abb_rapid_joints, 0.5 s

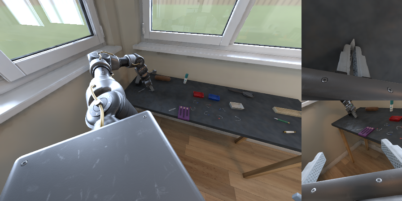R joints 51 36 -33 109 -64 26 -116, 472 -71 988, -14 97 -22, 99 13 -4, 110. L joints 110 95 -121 85 -57 8 -112, 398 693 786, 39 -9 -92, -24 -97 0, 8. Torso joints 629. Camera 86 75 1328, 31 64 -70, 90 -43 0
T_ROB_R: MoveAbsJ [51.2,36.1,-32.9,109.4,-64.4,26.3,-116.4], vmax, fine, tool0;
T_ROB_R: g_MoveTo 110.0;
T_ROB_L: MoveAbsJ [109.9,95.0,-121.4,84.9,-56.6,8.5,-112.0], vmax, fine, tool0;
T_ROB_L: g_MoveTo 8.0;
Set_torso [629.4];

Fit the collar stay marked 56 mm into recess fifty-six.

T_ROB_R: MoveAbsJ [51.2,36.1,-32.9,109.3,-64.4,26.3,-116.5], vmax, fine, tool0;
T_ROB_L: MoveAbsJ [110.8,92.4,-115.1,106.7,-63.4,-8.2,-75.4], vmax, fine, tool0;
T_ROB_L: g_MoveTo 0.3;
